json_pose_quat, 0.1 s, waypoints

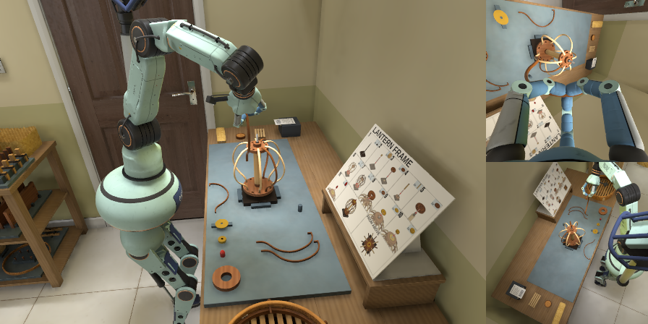R 365 -191 469, 4 67 -74, 48 64 60, 4, tips 0 -9 131, 7 2 130, -12 7 132. Base. Camera 310 -1094 851, 4 85 -52, 100 -7 -5
{"arm": {"position": [0.365, -0.191, 0.469], "rotation": [0.070, -0.241, -0.902, -0.351], "gripper": 0.004, "thumb": [0.000, -0.009, 0.131], "index": [0.007, 0.002, 0.130], "middle": [-0.012, 0.007, 0.132]}, "base": [0.000, 0.000, 0.000]}

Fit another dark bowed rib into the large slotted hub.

{"arm": {"position": [0.408, -0.135, 0.469], "rotation": [0.087, -0.058, -0.948, -0.302], "gripper": 0.000, "thumb": [0.000, -0.006, 0.129], "index": [0.000, 0.000, 0.126], "middle": [-0.003, 0.001, 0.125]}}
